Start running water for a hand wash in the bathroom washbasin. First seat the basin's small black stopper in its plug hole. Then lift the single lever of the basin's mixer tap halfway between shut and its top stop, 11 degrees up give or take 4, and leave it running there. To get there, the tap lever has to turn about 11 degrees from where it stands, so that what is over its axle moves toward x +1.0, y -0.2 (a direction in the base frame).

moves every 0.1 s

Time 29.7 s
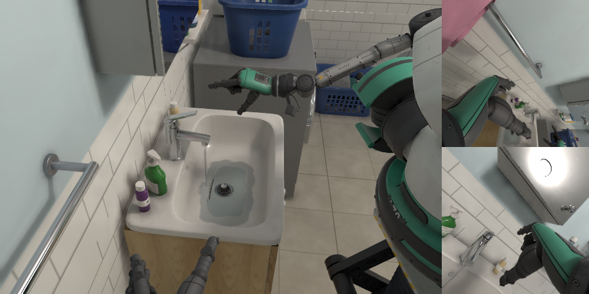C539 R506645474431568522431428504072t515488623i515606624m507544574r490540566l479539559e633595471 L485618325498504600593464503096t515512623i521394624m504394625r487393622l472396602e571667273

hold
hold
hold
hold
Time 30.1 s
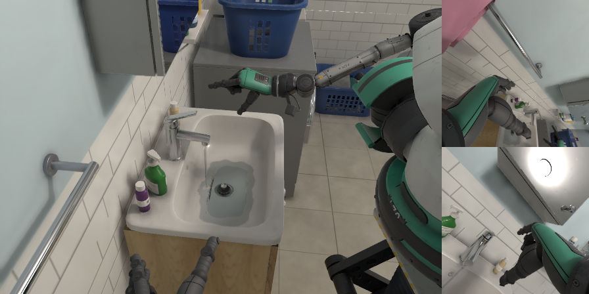C539 R506645474431568522430428504072t515488623i515606624m507544574r490540566l479539559e633595471 L485618325498504600593464503096t515512623i521394624m504394625r487393622l472396602e571667273

hold
hold
hold
hold
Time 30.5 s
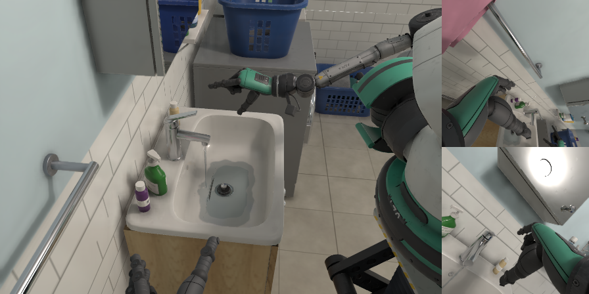C539 R506645474431568522430428504072t515488623i515606624m507544574r490540566l479539559e633595471 L485618325498504600593464503096t515512623i521394624m504394625r487393622l472396602e571667273

hold
hold
hold
hold
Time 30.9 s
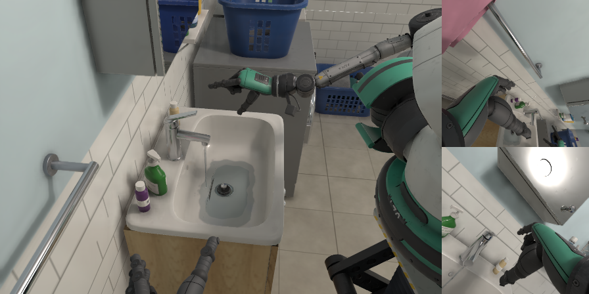C539 R506645474431568522431428504072t515488623i515606624m507544574r490540566l479539559e633595471 L485618325498504600593464503096t515512623i521394624m504394625r487393622l472396602e571667273

hold
hold
hold
hold
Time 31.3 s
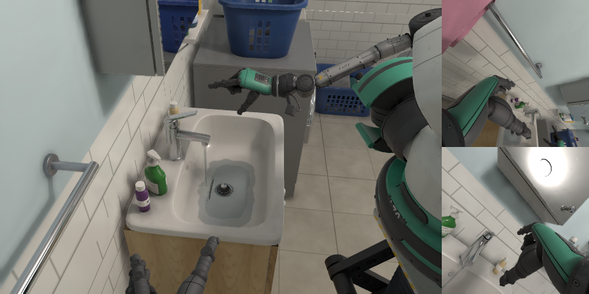C539 R506645474431568522431428504072t515488623i515606624m507544574r490540566l479539559e633595471 L485618325498504600593464503096t515512623i521394624m504394625r487393622l472396602e571667273

hold
hold
hold
hold
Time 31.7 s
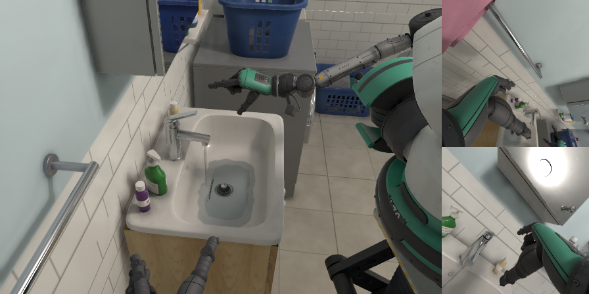C539 R506645474431568522431428504072t515488623i515606624m507544574r490540566l479539559e633595471 L485618325498504600593464503096t515512623i521394624m504394625r487393622l472396602e571667273

hold
hold
hold
hold
